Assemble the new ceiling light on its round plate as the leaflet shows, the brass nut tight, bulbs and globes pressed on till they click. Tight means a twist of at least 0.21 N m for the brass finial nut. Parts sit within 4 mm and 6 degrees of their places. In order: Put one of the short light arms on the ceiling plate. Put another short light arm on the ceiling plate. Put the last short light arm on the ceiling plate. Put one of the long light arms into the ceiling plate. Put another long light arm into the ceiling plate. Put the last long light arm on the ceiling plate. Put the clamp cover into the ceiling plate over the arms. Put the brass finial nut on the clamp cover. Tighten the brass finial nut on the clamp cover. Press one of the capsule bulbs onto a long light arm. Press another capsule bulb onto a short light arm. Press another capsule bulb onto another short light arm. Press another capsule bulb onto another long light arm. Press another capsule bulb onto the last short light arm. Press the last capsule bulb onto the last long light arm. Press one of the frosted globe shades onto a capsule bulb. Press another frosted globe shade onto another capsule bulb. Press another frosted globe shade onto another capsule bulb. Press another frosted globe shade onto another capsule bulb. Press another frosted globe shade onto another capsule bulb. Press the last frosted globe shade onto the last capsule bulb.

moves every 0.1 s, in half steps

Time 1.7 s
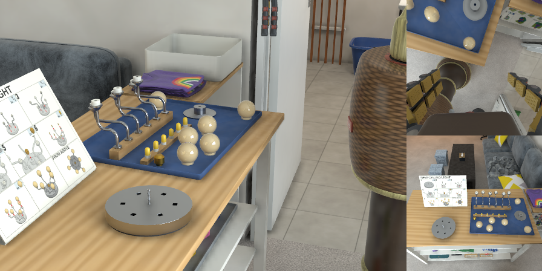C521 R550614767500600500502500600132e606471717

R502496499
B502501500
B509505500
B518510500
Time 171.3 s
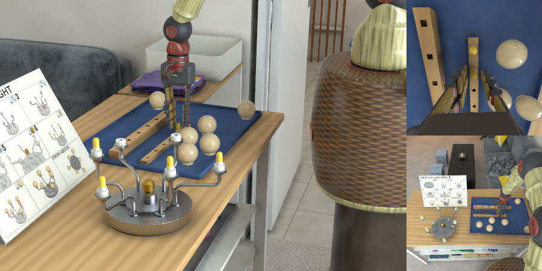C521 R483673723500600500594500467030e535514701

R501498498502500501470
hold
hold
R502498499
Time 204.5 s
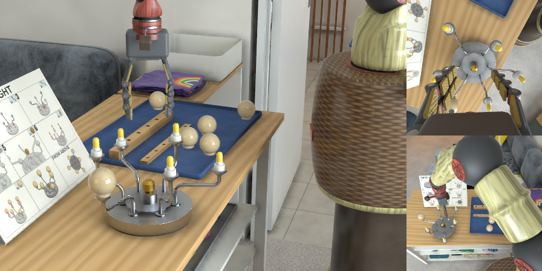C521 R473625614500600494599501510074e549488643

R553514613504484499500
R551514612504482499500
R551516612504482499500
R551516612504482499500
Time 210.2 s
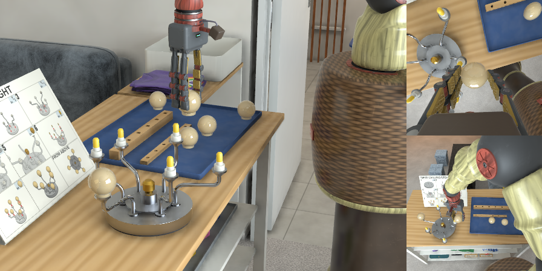C521 R493622627500600501553499585055e563478651

R476468386498476499500
R476468386498476501500
R476470386498478501500
R476472386498480499500
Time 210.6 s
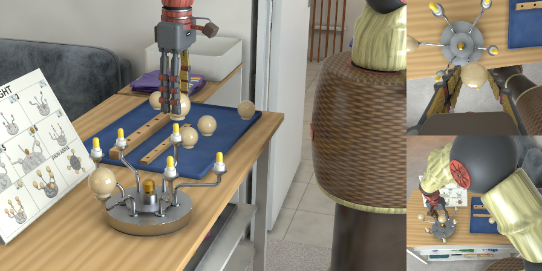C521 R488616602500600501539499592055e561480640

R476478386498482499500
R476490388498482501500
R480516402498486501500
R486538423498488501500
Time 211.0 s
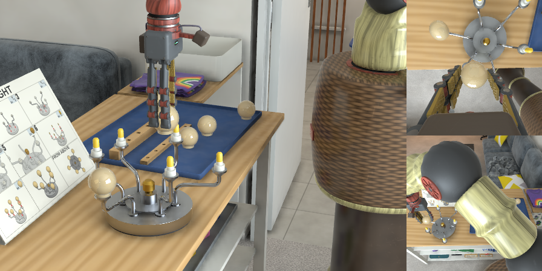C521 R482617579500600501528499596055e556487628

R493546454498492501500
R499542483498496501500
R502524501
hold
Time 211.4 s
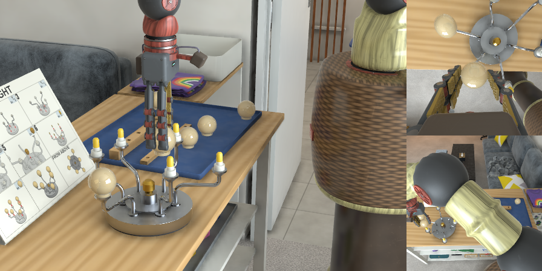C521 R481625575500600500525500597055e552493623

R503496503
hold
hold
hold
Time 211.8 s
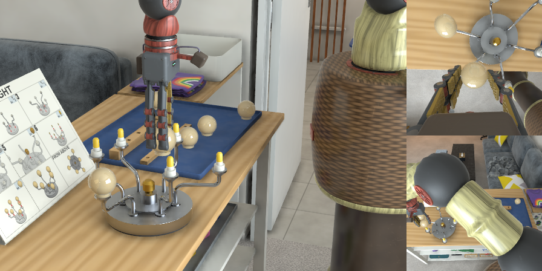C521 R482625574500600500525500597055e552493623

R503496503
hold
hold
hold
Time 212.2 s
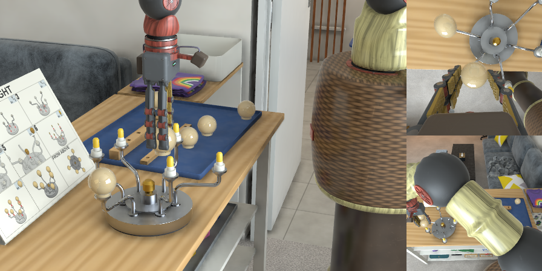C521 R482625575500600500525500597055e552493623

hold
R517500499
R531506495
R526518497
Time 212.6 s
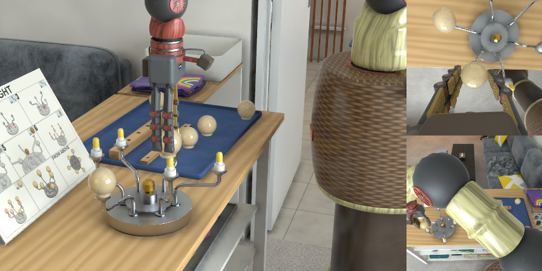C521 R485627574499600500525500597055e554492622

R510526501
R501530502
R499526502498496499500
R501516502498480499500
